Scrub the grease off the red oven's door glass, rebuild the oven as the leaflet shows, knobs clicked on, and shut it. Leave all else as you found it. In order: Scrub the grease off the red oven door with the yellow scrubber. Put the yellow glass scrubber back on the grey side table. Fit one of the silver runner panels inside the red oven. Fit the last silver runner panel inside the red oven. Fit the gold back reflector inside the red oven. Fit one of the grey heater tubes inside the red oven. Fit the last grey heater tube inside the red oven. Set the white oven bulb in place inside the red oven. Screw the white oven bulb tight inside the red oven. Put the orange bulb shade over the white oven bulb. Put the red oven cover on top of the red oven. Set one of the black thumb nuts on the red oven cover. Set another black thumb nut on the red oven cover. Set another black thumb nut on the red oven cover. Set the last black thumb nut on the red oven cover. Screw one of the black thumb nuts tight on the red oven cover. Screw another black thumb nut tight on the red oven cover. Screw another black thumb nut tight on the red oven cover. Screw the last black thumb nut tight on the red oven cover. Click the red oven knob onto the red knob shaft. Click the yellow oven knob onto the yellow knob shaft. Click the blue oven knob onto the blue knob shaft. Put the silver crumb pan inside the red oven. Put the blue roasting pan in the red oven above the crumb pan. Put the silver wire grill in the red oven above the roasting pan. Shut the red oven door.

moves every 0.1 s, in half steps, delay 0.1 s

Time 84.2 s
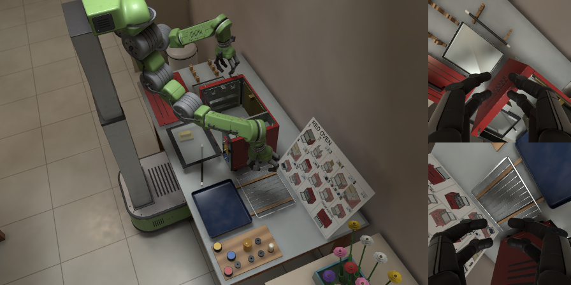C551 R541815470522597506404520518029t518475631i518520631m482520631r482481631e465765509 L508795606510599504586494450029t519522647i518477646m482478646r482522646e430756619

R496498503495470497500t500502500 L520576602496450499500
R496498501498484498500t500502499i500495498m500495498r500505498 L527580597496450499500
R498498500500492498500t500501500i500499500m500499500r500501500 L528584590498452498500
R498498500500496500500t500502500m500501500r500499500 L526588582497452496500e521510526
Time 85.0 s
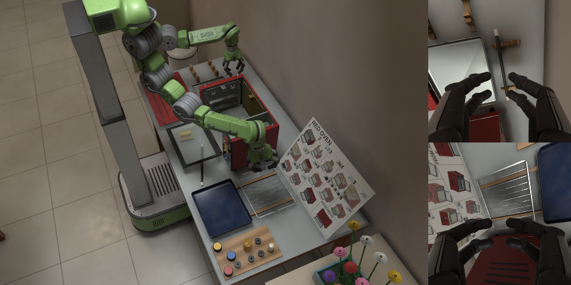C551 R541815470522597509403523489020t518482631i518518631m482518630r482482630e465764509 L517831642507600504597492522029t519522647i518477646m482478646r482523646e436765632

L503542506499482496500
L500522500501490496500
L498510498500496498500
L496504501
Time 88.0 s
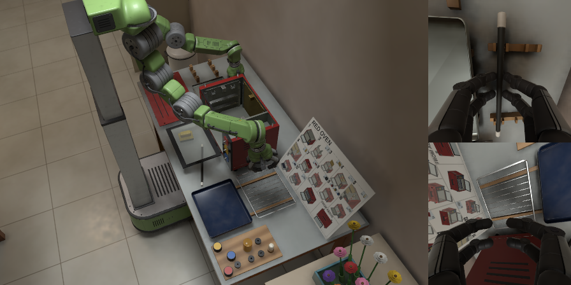C551 R541814470522597509403523489020t518482631i518518631m482519630r482481630e465764509 L521857644508600503593491537009t519512647i518487647m482486646r482512647e445764633

Lt500501500m500502500r500500499
Lt500494497i500510495m500508496r500491496
Lt500488494i500520491m500517492r500483492
Lt500483492i500525488m500522489r500477489
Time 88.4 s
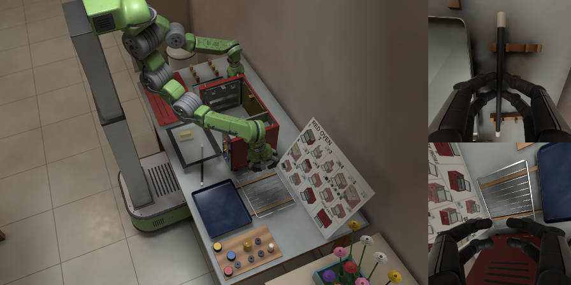C551 R541814470522597509403523489020t518482631i518518631m482519630r482481630e465764509 L521857644508600503593491537007t519511646i518488646m482488646r482511646e445764633

Li500523489
Lr500478489
L496494501t500485493
L496478501
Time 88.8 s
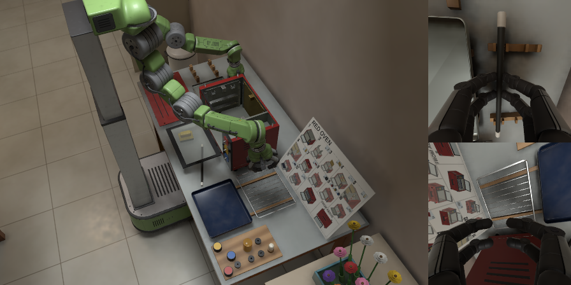C551 R541814470522597509403523489020t518482631i518518631m482519630r482481630e465764509 L521856644508600503593491537005t519510646i518489646m482489646r482510646e445764633

L494458499
L487436496500500498500
L476420494
L468396494502500498500
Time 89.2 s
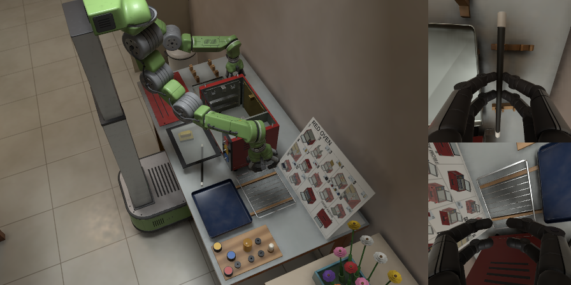C551 R541814470522597509403523489020t518482631i518518631m482519630r482481630e465764509 L519846644509600503593490537005t519510646i518489646m482489646r482510646e440766633

L464380493502500498500
L462372493
L462370491500500498500
L461368489
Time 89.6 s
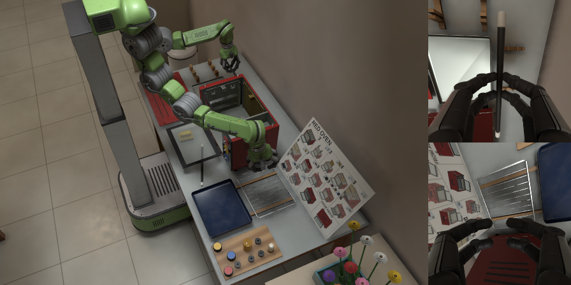C551 R541814470522597509403523489020t518482631i518518631m482519630r482481630e465764509 L512821642511599504592488537005t519510646i518489646m482489646r482510646e429768631

L464372485502500500500
L479386457502500500500
L493406424502500498500
L512438396
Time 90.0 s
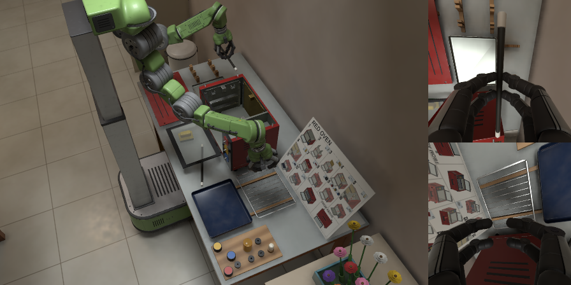C551 R541814470522597509403523489020t518482631i518518631m482519630r482481630e465764509 L506796635514599505592485537005t519510646i518489646m482489646r482510646e425762629

L527466379502500498500
L536482373
L536488373500500498500
L534488373499500496500
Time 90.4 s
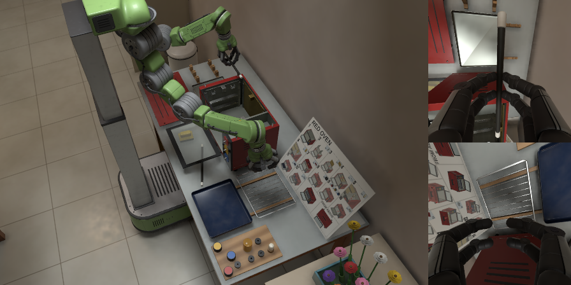C551 R541814470522597509403523489020t518482631i518518631m482519630r482481630e465764509 L512789610515599507592483537005t519510646i518489646m482489646r482510646e431758620

L532488371
L530490372499500496500
L528496374499500496500
L523510388499500494500
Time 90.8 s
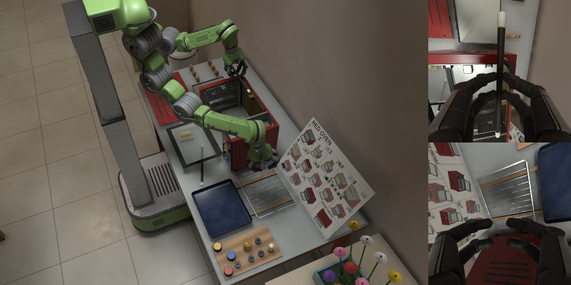C551 R541814470522597509403523489020t518482631i518518631m482519630r482481630e465764509 L519787582517598508591481537005t519510646i518489646m482489646r482510646e440753607

L516524407
L509536441499500496500
L503540475
L499532496
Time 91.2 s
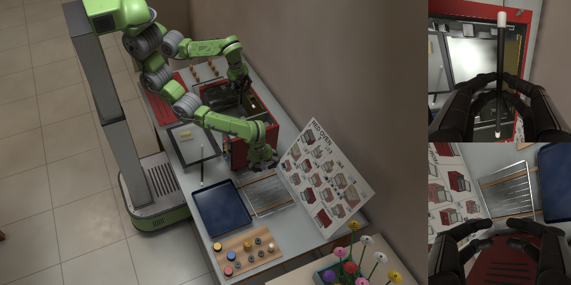C551 R541815470522597509403523489020t518482631i518518631m482519630r482481630e465764509 L523793565519598509591479537005t519510646i518489646m482489646r482510646e445750597

L496520503
L496508503
hold
L498498500
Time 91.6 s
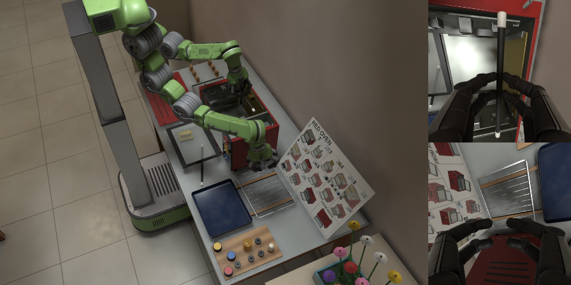C551 R541814471522597509403523489020t518482631i518518631m482519630r482481630e465764509 L523797565519598508591479537005t519510646i518489646m482489646r482510646e444752597

hold
hold
hold
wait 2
L498512500
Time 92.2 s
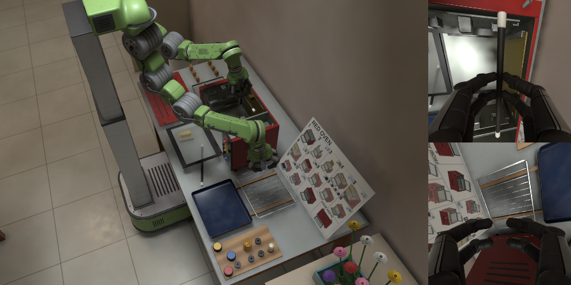C551 R541814470522597509403523489020t518482631i518518631m482519630r482481630e465764509 L523797564520598508591479537005t519510646i518489646m482489646r482510646e444752597

L498528500
L496536501
L496534501
L496530501
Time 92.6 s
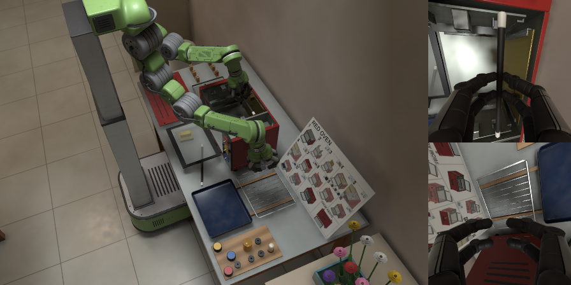C551 R541814470522597509403523489020t518482631i518518631m482519630r482481630e465764509 L523803564519598508591479537005t519510646i518489646m482489646r482510646e444754597

L498522500
L498516500
L496512503
L496506503
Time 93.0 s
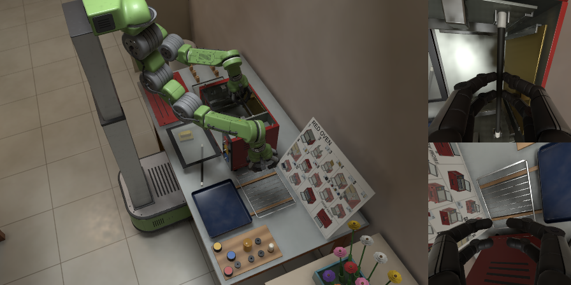C551 R541814470522597509403523489020t518482631i518518631m482519630r482481630e465764509 L523808564520598508591479537005t519510646i518489646m482489646r482510646e444755597

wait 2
Lt500492496i500512495m500510496r500489495
L496498501t500499500i500501500m500501500r500499500
Lt500501500i500499500m500499500r500501500
Lt500501500i500499500m500499500r500501500
Lt500502500i500498500m500498500r500501500
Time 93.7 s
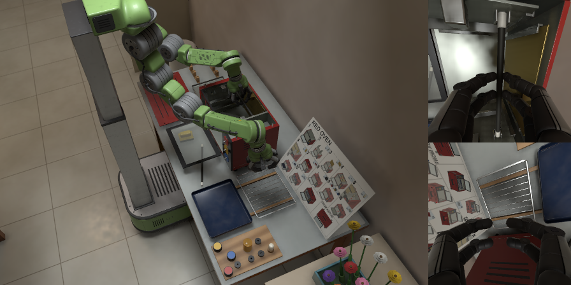C551 R541814470522597509403523489020t518482631i518518631m482519630r482481630e465764509 L523809564520598508591479537008t519512647i518488647m482487646r482512647e443755597

L496494503t500502500i500498500m500498500r500502500
L498476502t500506500i500495500m500494500r500506500
L498454502t500505500m500495500r500506500
L494426511m500497500
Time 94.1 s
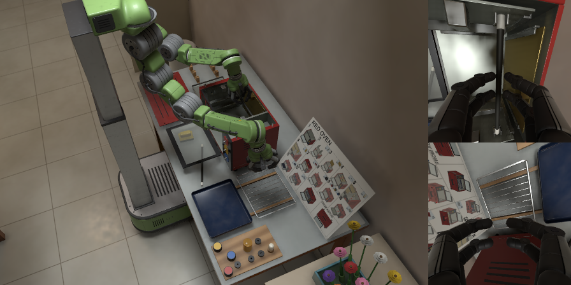C551 R541814470522597509403523489020t518482631i518518631m482519630r482481630e465764509 L523806564520598508591479537016t519516647i518484647m482483646r482515646e444755597

L487412527502500498500i500498500
L474432564503500493500
L458464600506500489500
L452484619506500489500
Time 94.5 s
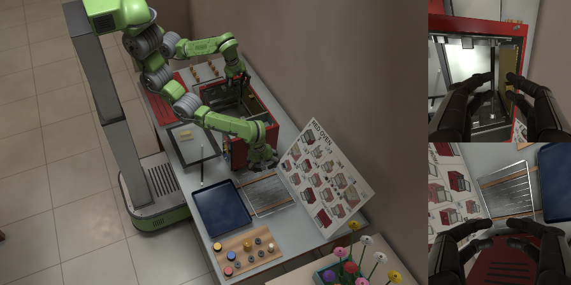C551 R541815470522597509403523489020t518482631i518518631m482519630r482481630e465764509 L520791573523597509590475536021t519518647i518482647m482482646r482518647e441754600

L451490624508500486500
L449496622508500486500
L443502617508500486500
L434512609509500486500
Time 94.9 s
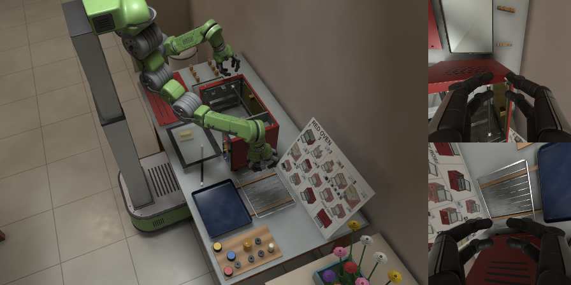C551 R541814471522597509403523489020t518482631i518518631m482519630r482481630e465764509 L510789599534593512587464535021t519518647i518482647m482482646r482519647e426764614

L422526601509498486500
L411540587508498486500
L402550574507500484500
L398558563509500484500
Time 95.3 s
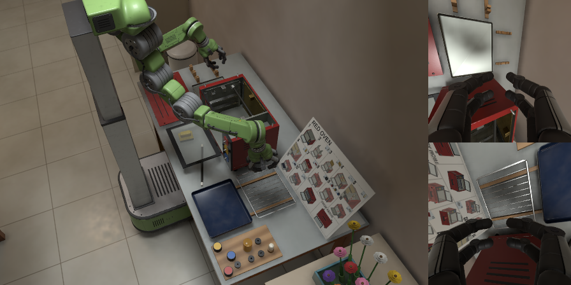C551 R541814470522597509403523489020t518482631i518518631m482519630r482481630e465764509 L494795619544589516582453533021t519518647i518482647m482482646r482519647e403773624

L396564553508500486500
L397566547508500486500
L397568545508500486500
L404562541506500487500
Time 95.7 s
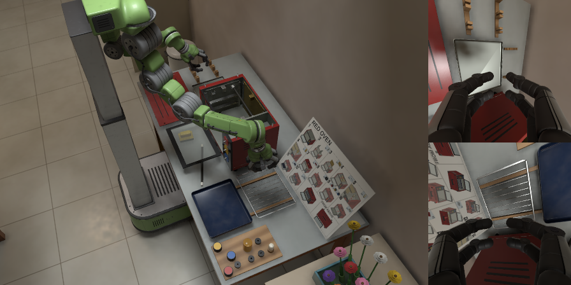C551 R541814470522597509403523489020t518482631i518518631m482519630r482481630e465764509 L473809630553582521577443530021t519518647i518482647m482482646r482519647e370775631

L414556539506500487500
L434542529504500491500
L455528519503500493500
L480512510
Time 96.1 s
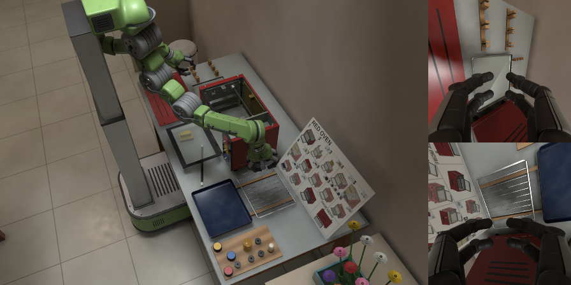C551 R541814470522597509403523489020t518482631i518518631m482519630r482481630e465764509 L457819638559577523572437528021t519518647i518482647m482482646r482519647e345766633

L493504503
hold
hold
hold
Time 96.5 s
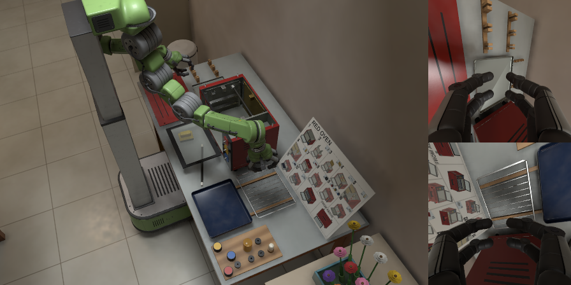C551 R541814470522597509403523489020t518482631i518518631m482519630r482481630e465764509 L455820638560577523571436528021t519518647i518482647m482482646r482519647e342764632

hold
L498500502
L501502504
hold
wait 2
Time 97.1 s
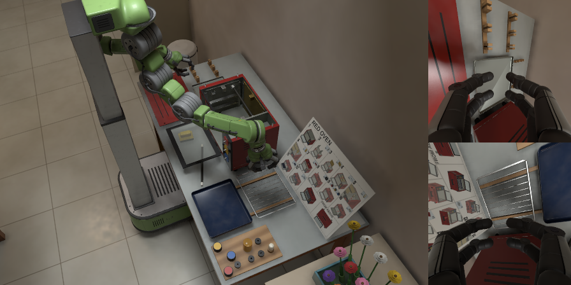C551 R541814470522597509403523489020t518482631i518518631m482519630r482481630e465764509 L456821639560577523571436528021t519518647i518482647m482482646r482519647e342765631

B498498500
B493493500
B486484500
B478475501
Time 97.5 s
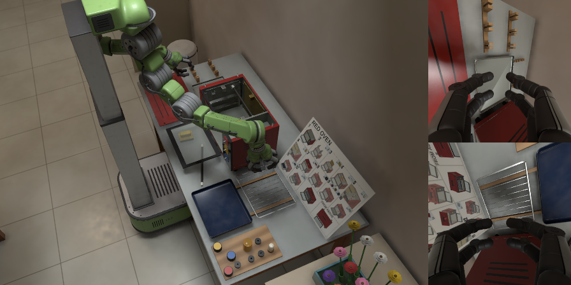C551 R541814469522597509403523489020t518482631i518518631m482519630r482481630e464764508 L455821637560577523571436528021t519518647i518482647m482482646r482519647e341765630

B471468501
B465462500
B460457500
B457453501
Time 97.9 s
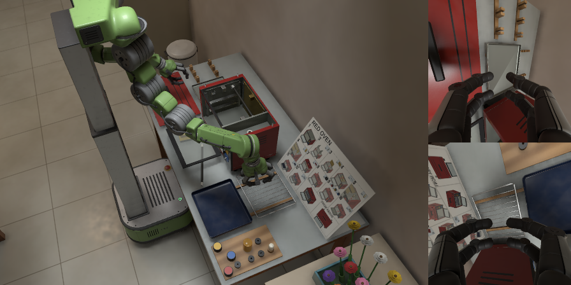C551 R533814450522597509403523489020t518482631i518518631m482519630r482481630e458764491 L448820618560577523571436528021t519518647i518482647m482482646r482519647e335764614

B455451501
B455451501
B455452500
B457453500
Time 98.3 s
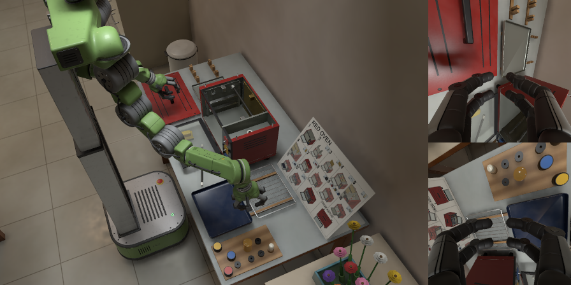C551 R524814424522597509403523489020t518482631i518518631m482519630r482481630e449764466 L438820592560577524571436528021t519518647i518482647m482482646r482519647e325765588

B461457500
B466462501
B472469501
B479476501
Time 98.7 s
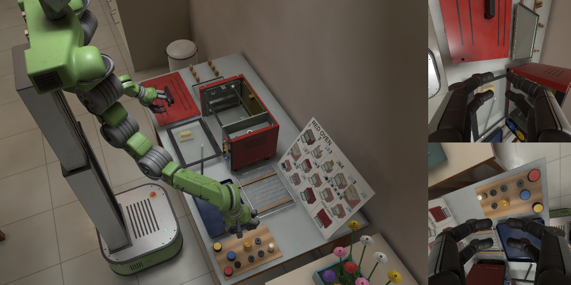C551 R515814401522597510403523489020t518482631i518518631m482519630r482481630e440764442 L429820569560576524571436528021t519518647i518482647m482482646r482519647e316765564

B486485500
B493493500
hold
L501502506
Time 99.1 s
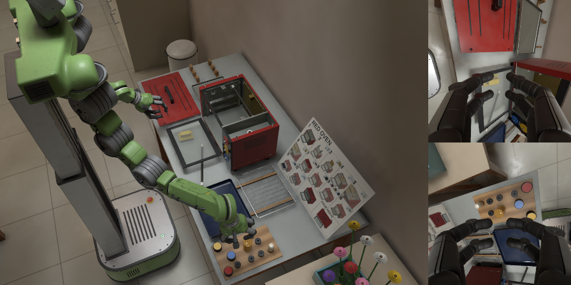C551 R513814394522597509403523489020t518482631i518518631m482519630r482481630e436764433 L426820562560576524571436528021t519518647i518482647m482482646r482519647e312765554

hold
hold
hold
hold
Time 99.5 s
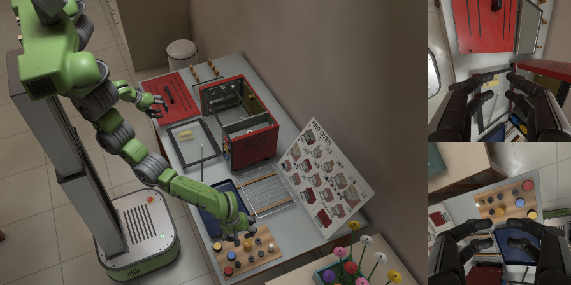C551 R513814395522597509403523489020t518482631i518518631m482519630r482481630e437764433 L427821563560577524571436529021t519518647i518482647m482482646r482519647e313765555

hold
hold
hold
L495522497t500502500i500498500m500498501r500501500
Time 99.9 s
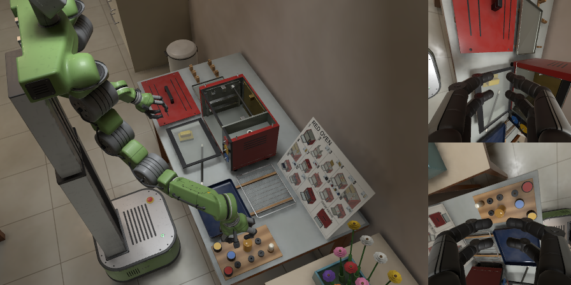C551 R513814395522597509403523489020t518482631i518518631m482519630r482481630e437764433 L426820562560577524571436529021t519518647i518482647m482482646r482519647e313765555

L493546487t500505500i500495500m500495501r500504500
L490572480t500504500i500496500m500496500r500504500
R496498503 L491590477m500497500
R488500521 L495596483
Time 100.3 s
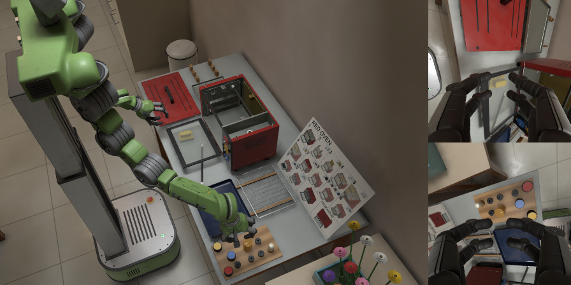C551 R513814395522597509403523489020t518482631i518518631m482519630r482481630e437764433 L425832559560577524571436529029t519523647i518478647m482478647r482522647e314766560

R478504543 L506586491
R461510573498502498500 L525562505
R449512596498504498500 L540530517
R442514611500504498500 L536482517
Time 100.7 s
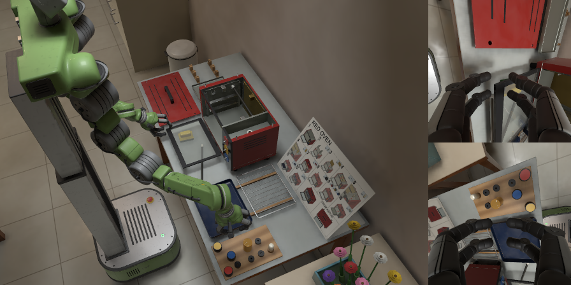C551 R507816406523597508403524489020t518482631i518518631m482519630r482481630e431768439 L429848558560577524571436529029t519523647i518477647m482477647r482523647e321771561

R439514616500504500500 L523442512
R436516619500504500500 L518414509
R438516620500504498500 L522402508m500508498
R440516618 L531402512m500510498
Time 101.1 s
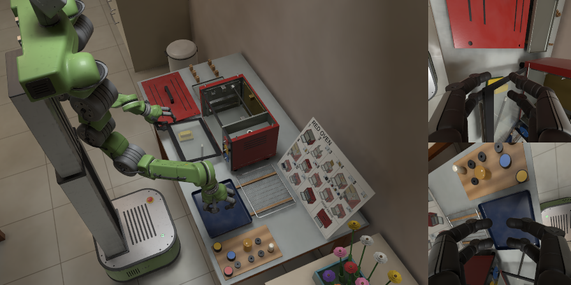C551 R495819431524597506403525492021t518482631i518518631m482519630r482481630e413774453 L434836561559577524571436528029t519523647i518477647m482470648r482523647e322772556

R440518618500502500500 L542406516m500511498
R441518617500504500500 L553410520498500502500m500512497
R441518617500504500500 L562418525496500509500m500513497
R444522619500504500500 L573428530492500522500m500512497
